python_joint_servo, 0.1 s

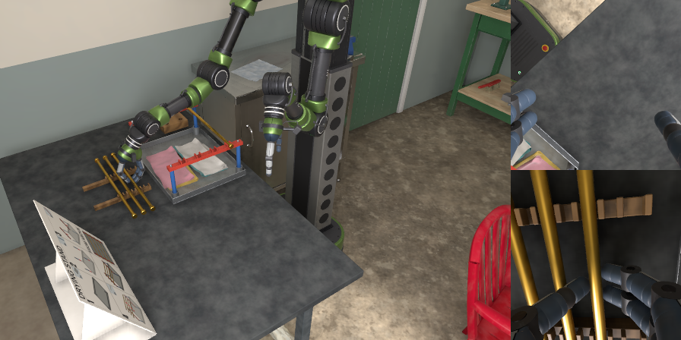R joints -12 29 54 -14 -38 -160, 720 -107 829, 12 0 -99, -99 0 -12, 10, tips 0 -14 146, 12 13 147, -12 13 147. L joints 21 2 140 -16 -104 -165, 404 375 1078, 0 0 -100, 71 71 0, 113, tips 0 66 146, 12 -64 146, -12 -64 147. Torso joints 688. Base. Camera 1105 1302 1918, -45 -66 -61, -82 57 0
right.servo_j([-0.207, 0.511, 0.940, -0.250, -0.655, -2.795])
right.gripper.move(0.010)
right.move_thumb(0.000, -0.014, 0.146)
right.move_index(0.012, 0.013, 0.147)
right.move_middle(-0.012, 0.013, 0.147)
left.servo_j([0.362, 0.028, 2.448, -0.276, -1.811, -2.880])
left.gripper.move(0.113)
left.move_thumb(0.000, 0.066, 0.146)
left.move_index(0.012, -0.064, 0.146)
left.move_middle(-0.012, -0.064, 0.147)
torso.move(0.688)
base.move(0.000, 0.000, 0.000)

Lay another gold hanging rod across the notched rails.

right.servo_j([-0.207, 0.512, 0.940, -0.250, -0.654, -2.795])
right.gripper.move(0.000)
right.move_thumb(0.000, -0.005, 0.142)
right.move_index(0.012, 0.005, 0.144)
right.move_middle(-0.012, 0.003, 0.144)
left.move_thumb(0.000, 0.065, 0.146)
